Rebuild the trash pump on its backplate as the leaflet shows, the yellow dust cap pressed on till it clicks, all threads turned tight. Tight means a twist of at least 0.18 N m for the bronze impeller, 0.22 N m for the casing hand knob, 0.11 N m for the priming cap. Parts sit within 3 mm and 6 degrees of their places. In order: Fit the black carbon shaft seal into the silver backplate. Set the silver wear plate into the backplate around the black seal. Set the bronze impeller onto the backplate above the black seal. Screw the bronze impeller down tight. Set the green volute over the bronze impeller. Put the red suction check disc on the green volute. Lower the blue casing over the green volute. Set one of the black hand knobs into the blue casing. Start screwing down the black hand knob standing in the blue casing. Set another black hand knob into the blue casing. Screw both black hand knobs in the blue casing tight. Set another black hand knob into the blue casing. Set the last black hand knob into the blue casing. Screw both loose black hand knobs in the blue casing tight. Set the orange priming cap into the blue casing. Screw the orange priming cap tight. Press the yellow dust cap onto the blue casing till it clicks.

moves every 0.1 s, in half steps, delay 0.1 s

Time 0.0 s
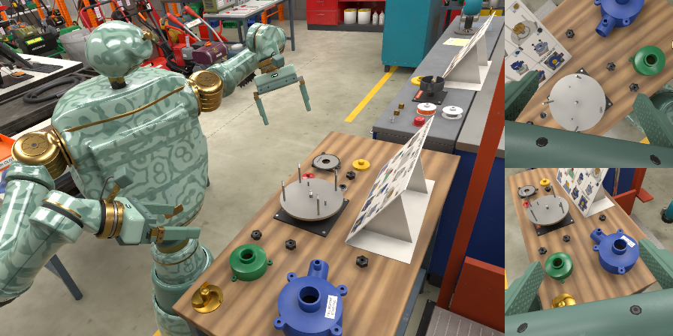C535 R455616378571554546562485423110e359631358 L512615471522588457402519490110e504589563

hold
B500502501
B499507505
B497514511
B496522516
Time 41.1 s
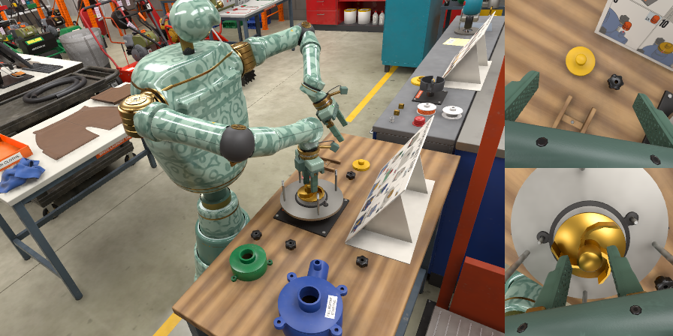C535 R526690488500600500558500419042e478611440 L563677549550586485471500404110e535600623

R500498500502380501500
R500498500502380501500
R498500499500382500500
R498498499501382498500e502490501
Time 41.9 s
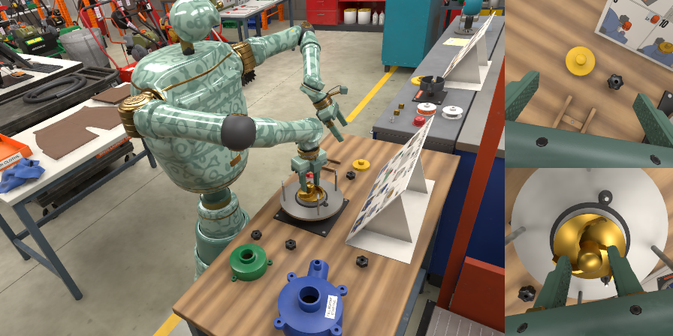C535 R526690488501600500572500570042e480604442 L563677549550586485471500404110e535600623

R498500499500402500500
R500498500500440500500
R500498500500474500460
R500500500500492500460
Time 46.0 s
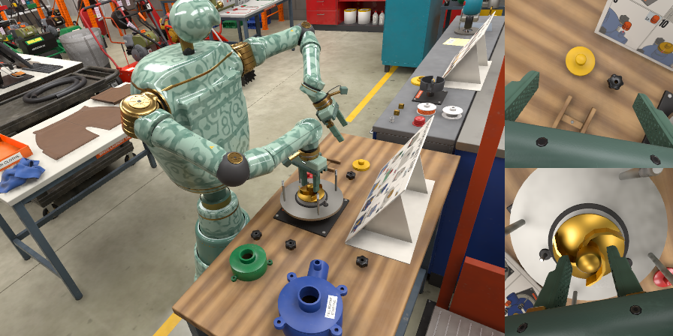C535 R526691488500600500432500574042e472631440 L563677549550586485471500404110e535600623

R500498500500474500500
R500498500500428500500
R500498500500394500500
R498498499500382500500
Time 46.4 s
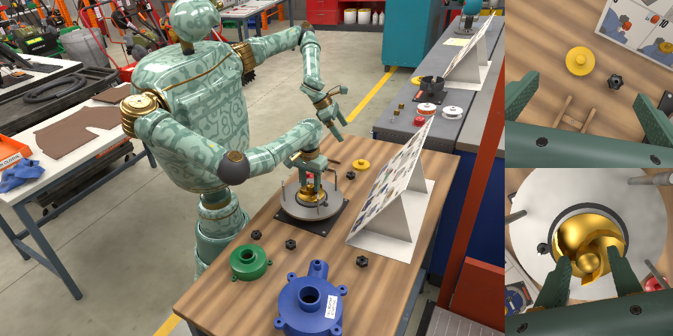C535 R526691488500600500412500548042e474627439 L563677549550586485471500404110e535600623

R498498499500380500500
R500500500500380500500
R500500500502382501500
R500498500502382501500
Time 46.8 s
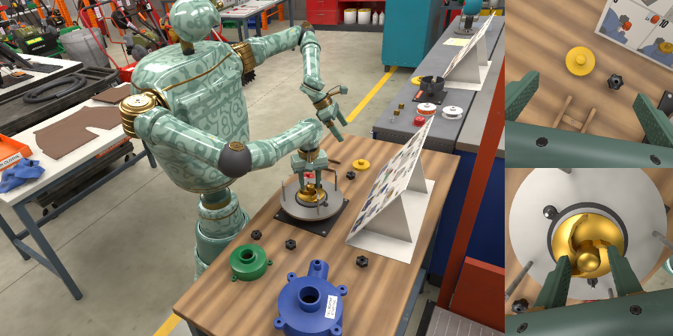C535 R526691488500600500407500464042e475621439 L563677549550586485471500404110e535600623

R498498499500380500500
R497498501500380500500
R499498502500380500500
R499498502501382498500
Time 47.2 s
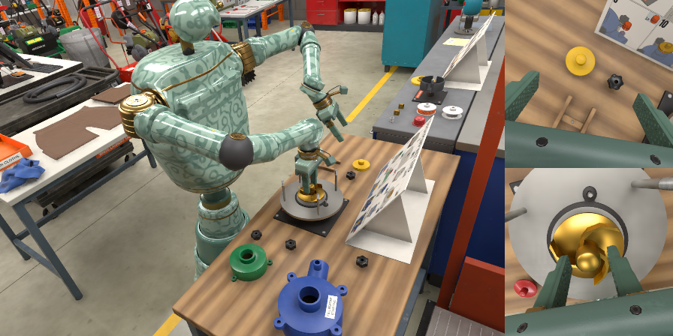C535 R526691488500600500466500406042e477615439 L563677549550586485471500404110e535600623

R498500499503382499500
R498500499502380501500
R500498500500380500500
R500498500500380500500e503486504
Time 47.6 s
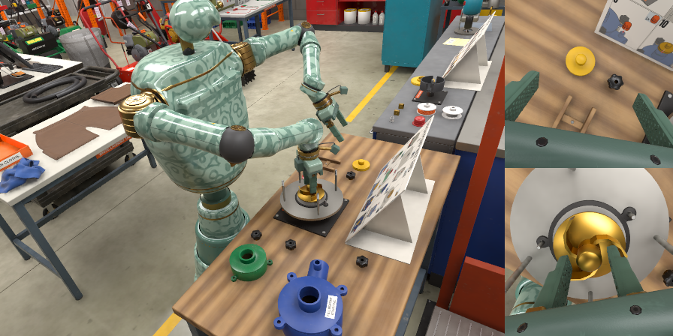C535 R526691488500600500549500413042e478610440 L563677548550586485471500404110e535600623

R498500499500380500500
R498500499500380500500
R499500502500382500500
R499498502502382501500
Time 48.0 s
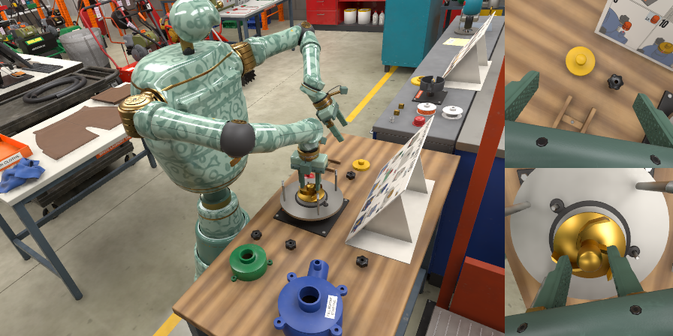C535 R526691488500600500598500481042e479607441 L563677548550586485471500404110e535600623

R498498499502380501500
R498498499500380500500
R498500499500380500500
R500500500500380500500
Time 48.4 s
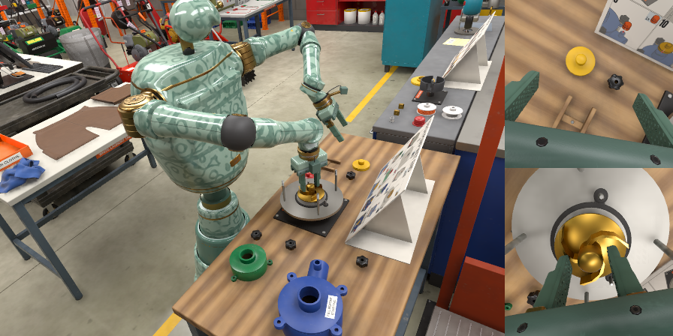C535 R526691488500600500579500562042e480604442 L563677548550586485471500404110e535600623

R500498500500402500500
R500498500500442500500
R500500500502474501460
R500500500500492500460
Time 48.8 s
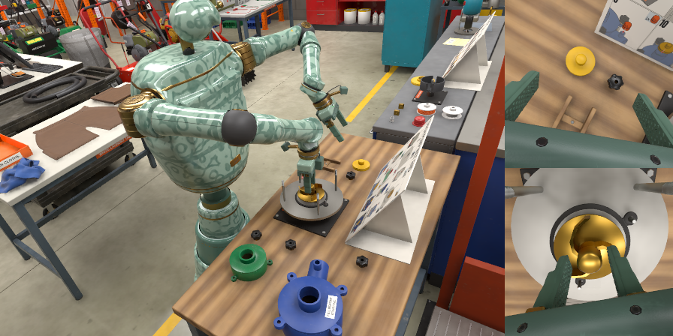C535 R526691488500600500532500595042e480603443 L563677549550586485471500404110e535600623

R498500499500498500460
R498498499500500500490
R498500499500526500490
R498500499500574500490
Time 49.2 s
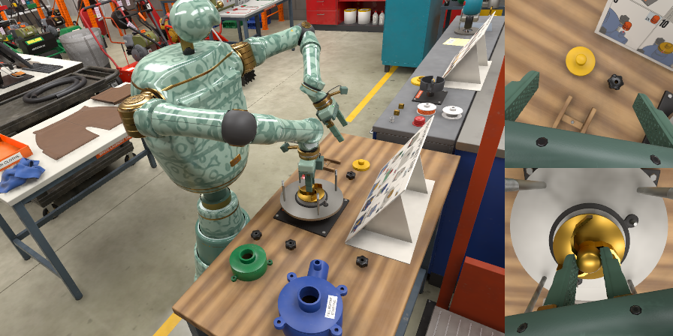C535 R526691488500600500531500595027e480603443 L563677549550586485471500404110e535600623

R498500499500608500500
R498500499500620500500
R498500499500622500500e496518491
R498500499500622500500
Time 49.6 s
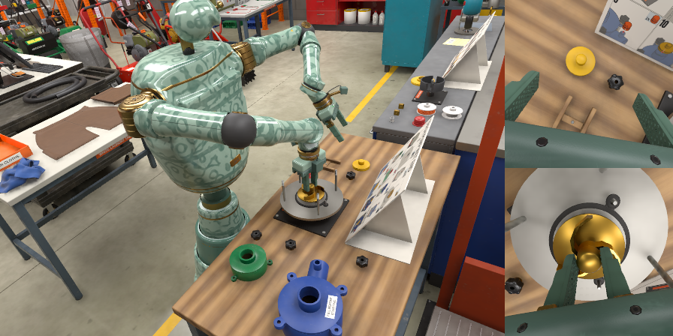C535 R526691488501600500587499548027e479605442 L563677549550586485471500404110e535600623

R498500499500622500500
R496500498500622500500
R496500498500622500500
R496498498499622502500
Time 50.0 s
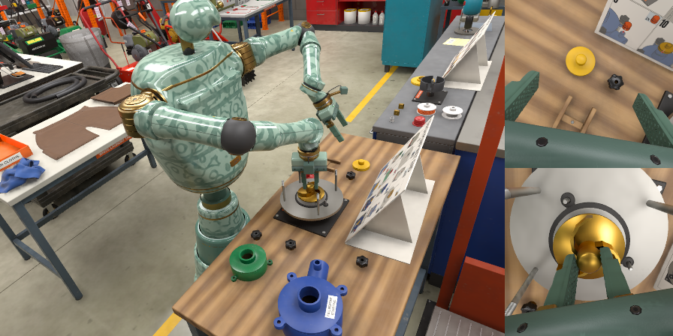C535 R526691488501600500593499464027e479609441 L564677549550586485471500404110e535600623

R496498500499622502500
R496498500500622500500
R496498500500622500500e491528491
R496498500500622500500
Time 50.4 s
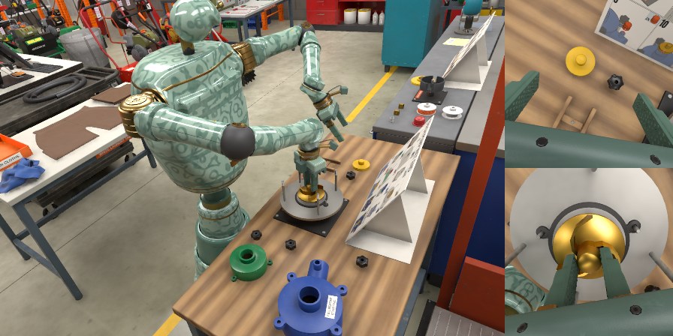C535 R526691488501600500533500405027e478613439 L564677549550586485471500404110e535600623

R496498500502622501500
R496498500502622501500
R497498501502622501500
R497498501502622501500
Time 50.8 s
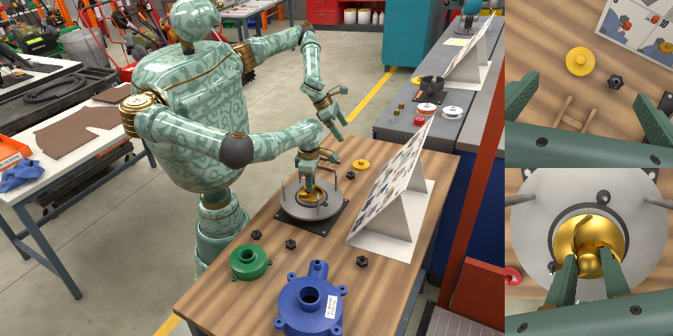C535 R526691488501600500448500414027e476618439 L564677549550586485471500404110e535600623

R497498501502622501500
R497498501500622500500
R497498501500620500500
R497498501500620500500
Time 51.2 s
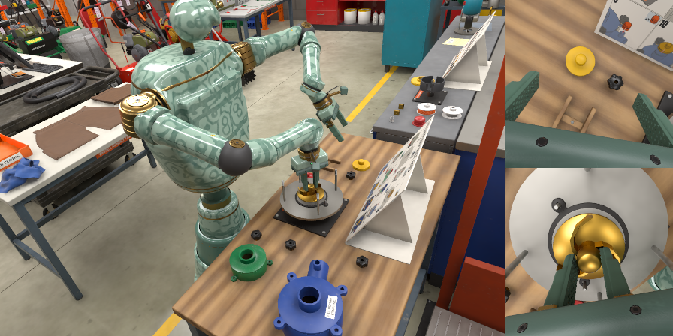C535 R526691488500600500401500485027e475624439 L563677548550586485471500404110e535600623

R497498501502620501500
R497498501502622501500
R497498501500596500500
R499498502500548500500
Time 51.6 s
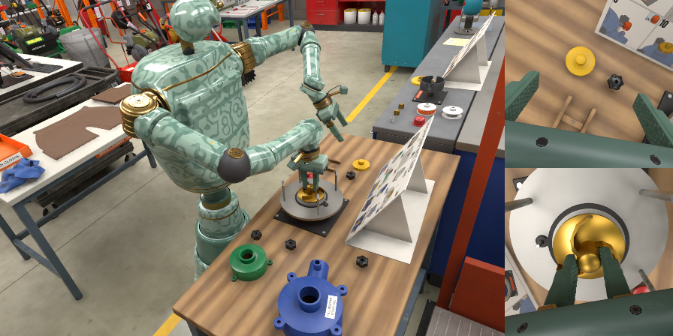C535 R526691488500600500424500565027e473629439 L563677549550586485471500404110e535600623

hold
hold
R499498502500500500500
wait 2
R499498502500500500515
hold
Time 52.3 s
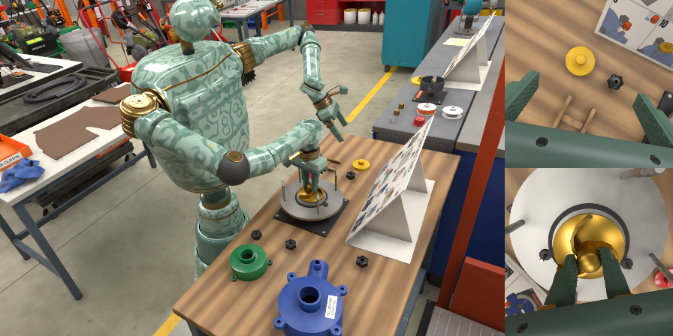C535 R526691488500600500432500574027e473630439 L563677548550586485471500404110e535600623

hold
hold
R498500499500474500500
R498500499500428500500
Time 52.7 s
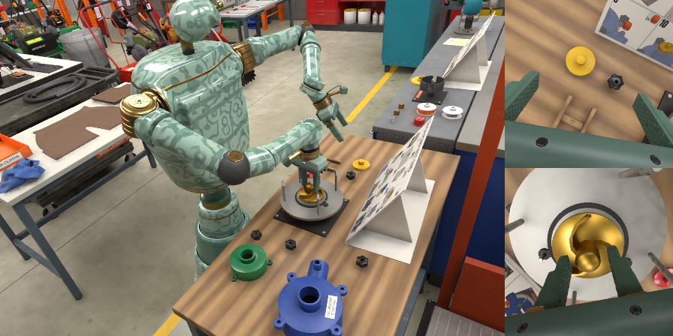C535 R526691488500600500431500573042e473629439 L563677549550586485471500404110e535600623

R499500497500394500500
R500498500500382500500
R500498500502380501500
R500498500502380501500
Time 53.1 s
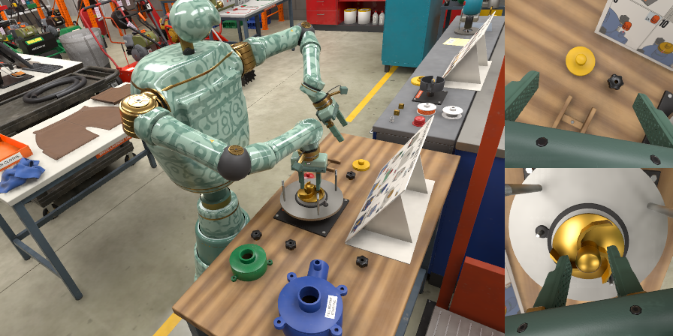C535 R526691488500600500400500507042e475623439 L563677549550586485471500404110e535600623

R500500500501382498500
R499500502501382498500e504480500
R497498501500380500500
R498498499500380500500
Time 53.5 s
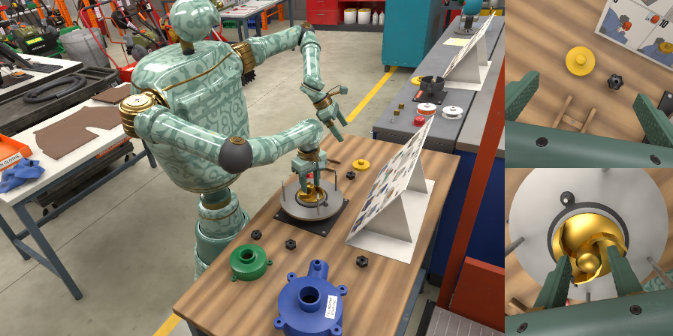C535 R526691488500600500430500429042e476618439 L563677549550586485471500404110e535600623

R500498500500380500500
R499500502500382500500
R497500501500382500500
R498498499502380501500
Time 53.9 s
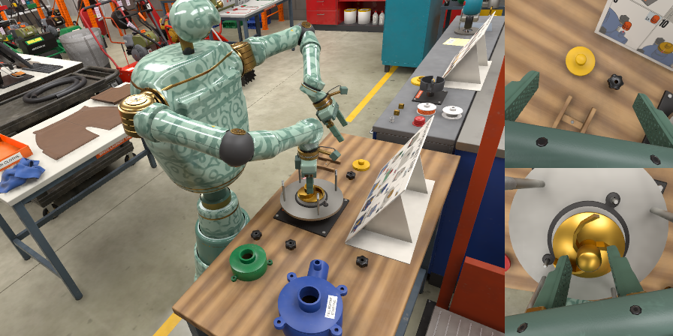C535 R526691488500600500508500400042e478613440 L563677549550586485471500404110e535600623

R500498500502380501500
R500498500500380500500
R497500501500380500500
R498498499502380501500
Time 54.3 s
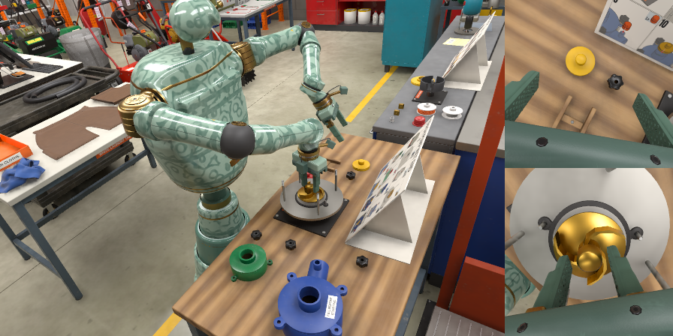C535 R526691488500600500581500441042e479608441 L563677549550586485471500404110e535600623

R500498500502382501500
R501500498501382498500
R500500500501380498500
R498498499500380500500e503490504
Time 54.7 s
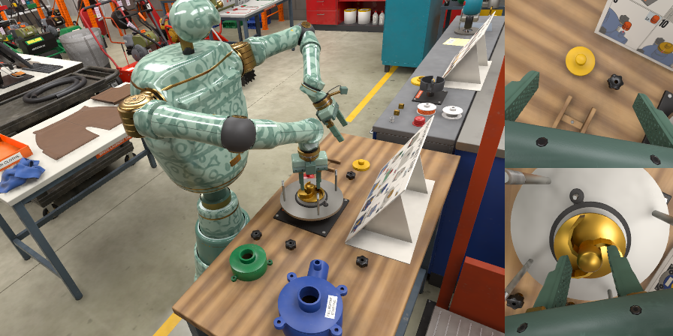C535 R526691488501600500597499523042e479605442 L563677549550586485471500404110e535600623

R497498501500380500500
R497500501500380500500
R500500500500402500500
R500498500500442500500
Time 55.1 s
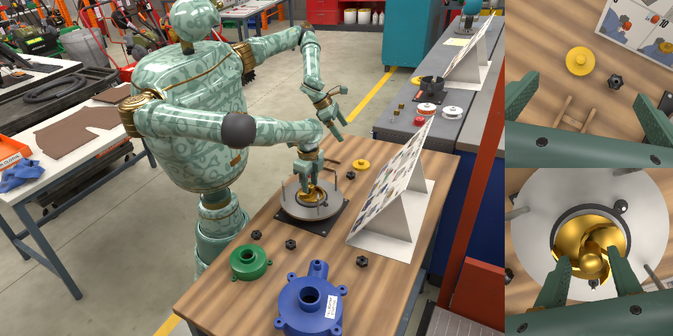C535 R526691488501600500547500588042e480603443 L563677549550586485471500404110e535600623

R500498500500474500460
R498500499500492500460
R498500499500498500473
hold
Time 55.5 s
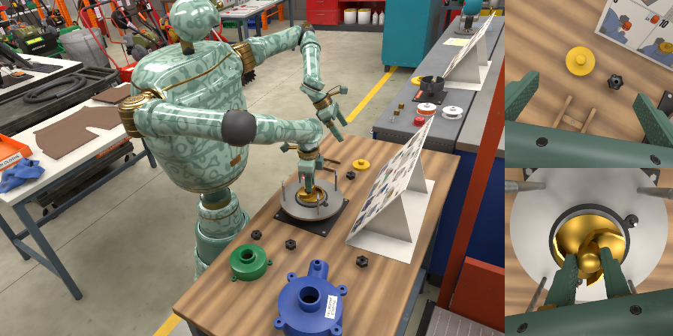C535 R526691488501600500530500595027e480603443 L563677549550586485471500404110e535600623

R498500499500526500500
R498500499500574500500
R498500499499608502500
R498500499499620502500
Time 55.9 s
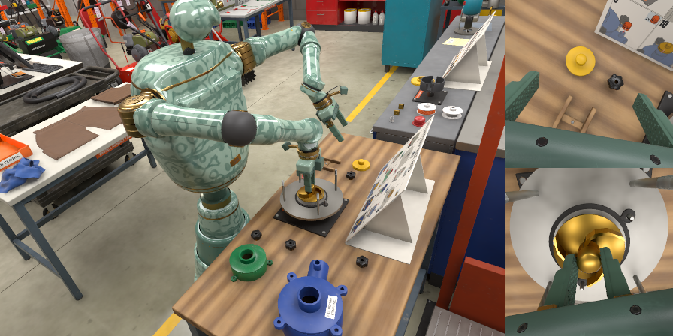C535 R526691488501600500559499581027e480604442 L563677549550586485471500404110e535600623

R498500499499622502500
R499500497499622502500
R497500496499622502500e494522490
R496500498499620502500
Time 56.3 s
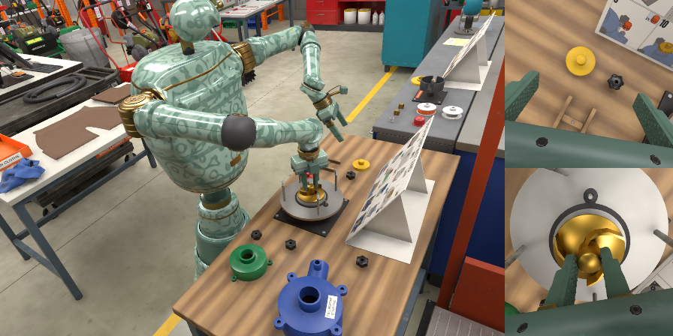C535 R526691489501600500600499507027e479607441 L563677549550586485471500404110e535600623

R496500498499622502500
R496500498499622502500
R496500498499622502500
R496500498500622500500
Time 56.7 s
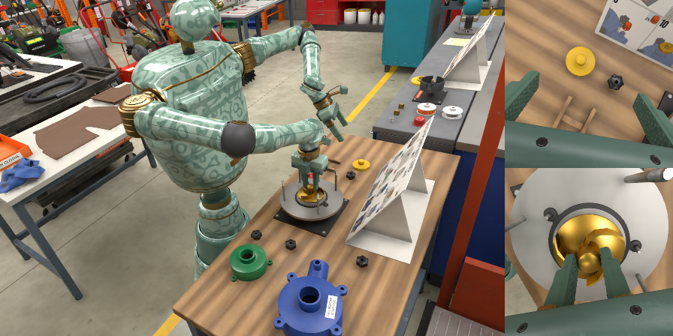C535 R526691488501600500569500428027e478611440 L564677549550586485471500404110e535600623

R496500500500620500500
R496500500500620500500
R496500500501622503500
R496500500502622501500
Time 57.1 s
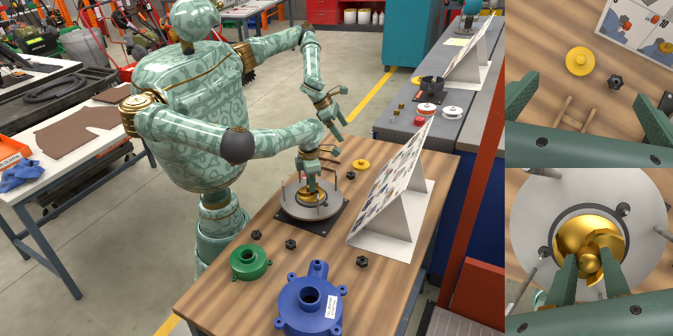C535 R527691488501600500489500401027e477615439 L564677548550586485471500404110e535600623

R495500502502622501500
R495500502502620501500
R495500502502620501500
R496500503500622500500e489536499
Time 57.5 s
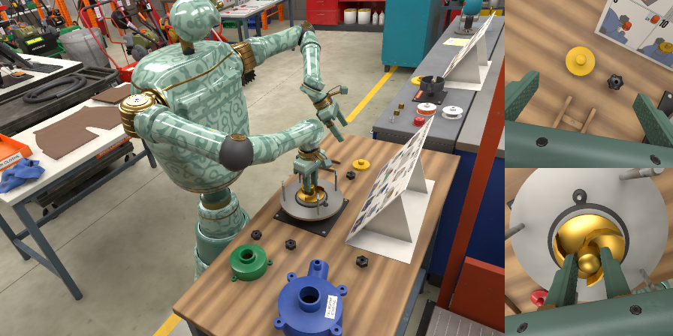C535 R526691488500600500417500444027e476620439 L563677548550586485471500404110e535600623

R496500503500622500500
R496500503502620501500
R496500503502620501500
R498500504500622500500
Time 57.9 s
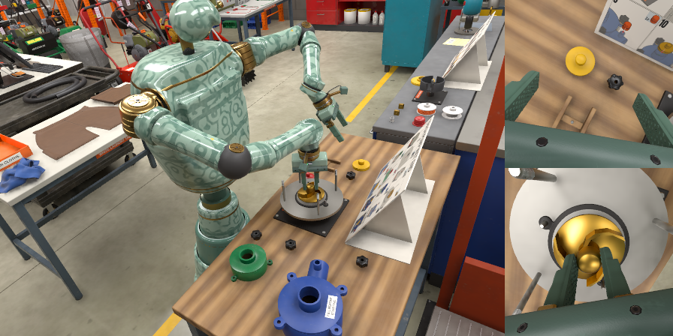C535 R526691488500600500404500528027e474627439 L563677548550586485471500404110e535600623

R498500504500596500500
R499500502502548501500
hold
hold
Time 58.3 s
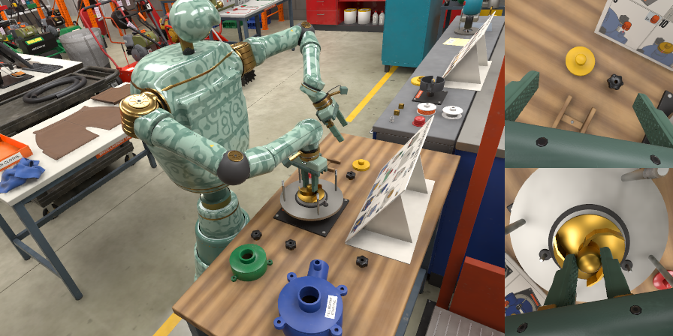C535 R526691488500600500432500573027e473630439 L563677549550586485471500404110e535600623

R499500502501500498515
hold
R499500502502500501500
hold
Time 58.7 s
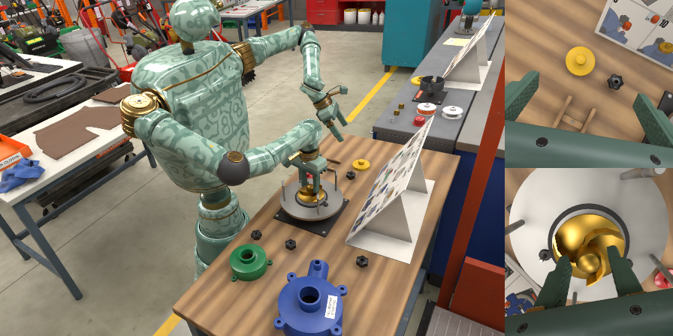C535 R526691488501600500432501573042e473630439 L563677549550586485471500404110e535600623

R500498500500492500500
R500498500500452500500
R498498499500408500500
R498498499500386500500
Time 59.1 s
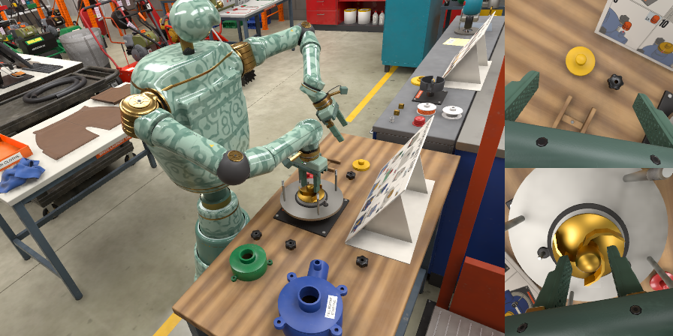C535 R526691488500600500417500556042e473627439 L563677549550586485471500404110e535600623

R498500499500382500500
R500500500500380500500
R500498500500380500500
R500498500500382500500
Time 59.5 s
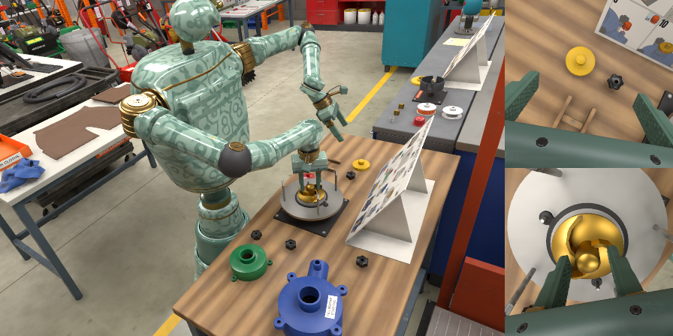C535 R526691488500600500403500475042e475621439 L563677549550586485471500404110e535600623

R497500501502382501500
R497500501502380501500
R500498500501380498500
R500498500501380498500
